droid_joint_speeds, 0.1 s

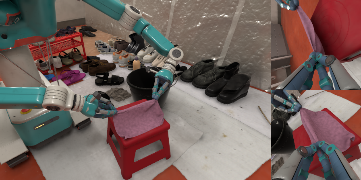R joints 53 -8 -38 61 36 -31 133, 504 204 301, 32 80 -51, 4 -55 -83, 0, tips 0 -3 124, 8 0 125, 0 9 126, -9 0 127. L joints 48 58 -36 47 136 -70 -56, 552 397 300, 21 -81 -55, -89 7 -45, 0, tips 0 5 125, 5 0 127, 0 -8 128, -8 0 128. Torso joints 22. Camera 942 -55 740, -63 54 -56, 66 75 -2

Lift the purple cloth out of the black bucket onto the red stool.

[-0.11, -0.05, -0.24, -0.28, 0.22, 0.32, -0.31, 1.00, 0.000, 0.000, 0.000, 0.000, 0.000, 0.000, 0.000, 0.000, 0.000, 0.000, 0.000, 0.000, 0.03, -0.20, -0.08, -0.48, -0.16, -0.35, -0.83, 1.00, 0.000, 0.000, 0.000, 0.000, 0.000, 0.000, 0.000, 0.000, 0.000, 0.000, 0.000, 0.000, 0.002]
